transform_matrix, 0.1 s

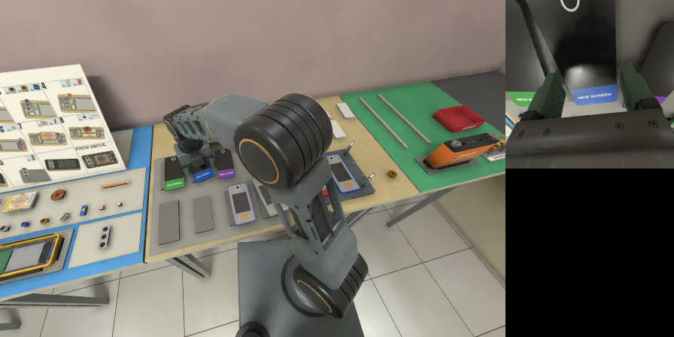R 411 313 23, 0 0 -100, 39 -92 0, 72. Base. Head -4 54. Camera 13 161 548, 58 -4 -81, -7 -100 0
matrix: 0.922 0.388 0.002 0.411 0.388 -0.922 0.003 0.313 0.003 -0.002 -1.000 0.023; gripper: 0.072
base: 0.000 0.000 0.000
head: -0.072 0.950

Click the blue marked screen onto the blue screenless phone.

matrix: 0.921 0.388 0.002 0.411 0.388 -0.921 0.003 0.313 0.003 -0.002 -1.000 0.019
